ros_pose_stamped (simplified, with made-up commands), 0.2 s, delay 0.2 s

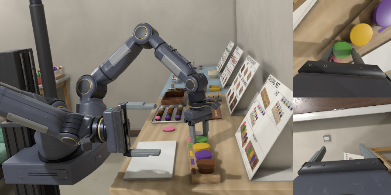R 459 -391 260, 100 -7 0, 0 0 -100, 110. L 537 85 57, 0 0 -100, -64 -77 0, 60. Base. Camera 626 -1135 520, -22 95 -22, 97 21 -9
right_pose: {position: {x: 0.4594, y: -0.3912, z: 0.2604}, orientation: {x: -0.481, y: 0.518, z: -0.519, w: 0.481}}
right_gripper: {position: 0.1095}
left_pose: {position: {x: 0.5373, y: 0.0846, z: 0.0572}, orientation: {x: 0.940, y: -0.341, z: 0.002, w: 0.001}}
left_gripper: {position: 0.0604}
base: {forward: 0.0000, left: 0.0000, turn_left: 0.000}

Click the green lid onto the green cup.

right_pose: {position: {x: 0.4595, y: -0.3913, z: 0.2603}, orientation: {x: -0.481, y: 0.518, z: -0.519, w: 0.481}}
left_pose: {position: {x: 0.5366, y: 0.0849, z: 0.0555}, orientation: {x: 0.940, y: -0.341, z: -0.002, w: -0.002}}
left_gripper: {position: 0.0782}
